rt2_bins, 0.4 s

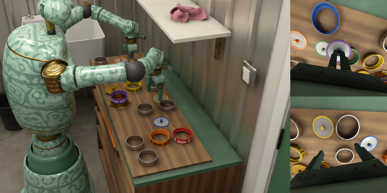R 551 -86 93, 0 -1 -100, 26 -96 1, 97. L 529 294 96, 0 1 -100, 2 -100 -1, 11. Base. Camera 76 -1545 1076, 23 80 -55, 96 -28 0

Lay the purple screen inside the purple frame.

0 165 108 121 128 128 128 31 94 59 137 128 128 128 255 128 128 128
